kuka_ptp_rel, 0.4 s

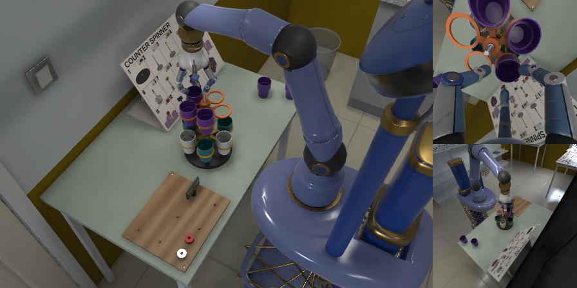R joints -10 16 -22 92 6 72 -19, 501 -56 269, 0 0 -100, 99 11 0, 54, tips 0 -35 146, 30 17 147, -30 17 147. Torso joints 529. Base. Camera -34 688 1156, 32 -52 -79, -86 -50 -2

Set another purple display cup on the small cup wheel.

PTP_REL {A1 8.32, A2 -0.79, A3 -2.12, A4 1.71, A5 0.42, A6 -0.89, A7 -14.50}
GRIP(70.3)
SET_thumb({thumb_x 0.0, thumb_y -3.8, thumb_z 0.0})
SET_index({index_x 3.3, index_y 2.2, index_z 0.0})
SET_middle({middle_x -3.6, middle_y 2.3, middle_z 0.0})
